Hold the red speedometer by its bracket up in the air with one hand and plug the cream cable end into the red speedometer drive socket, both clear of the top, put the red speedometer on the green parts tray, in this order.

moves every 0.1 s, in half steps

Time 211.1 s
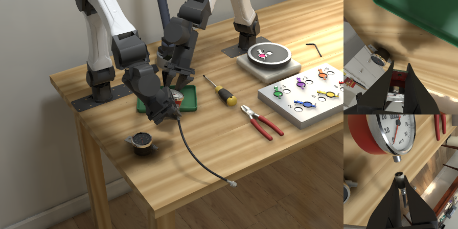C537 R500707517560580495579441514013 L491711546477579443595532505024

hold
hold
hold
hold
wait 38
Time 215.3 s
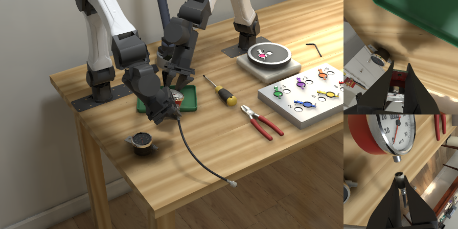C537 R500707517560580495579441514013 L491711546477579443595532505024

hold
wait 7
R505496504
R506498508496498499500
R506500514496496501500
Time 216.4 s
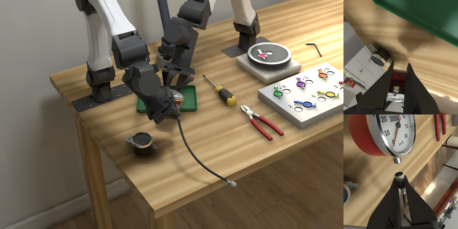C537 R501707518560580495579441514013 L491711546477579443595532505024

R505500518496496501500
R505500516496496501500
R506498514496496499500
hold
